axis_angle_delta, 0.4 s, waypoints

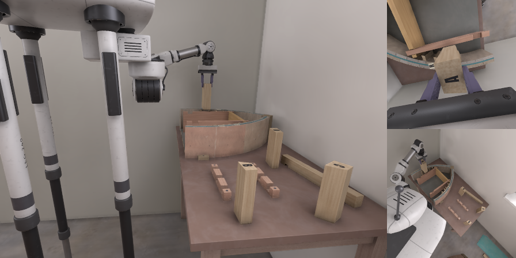R 667 375 307, 0 0 -100, -97 26 0, 44. Base. Camera 110 -807 386, 36 89 -27, 93 -37 2

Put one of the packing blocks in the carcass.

position: 0.0 0.0 -1.3; rotation: 0.30 0.04 0.95 0.1; gripper: 3.4
base: 0.0 0.0 0.0
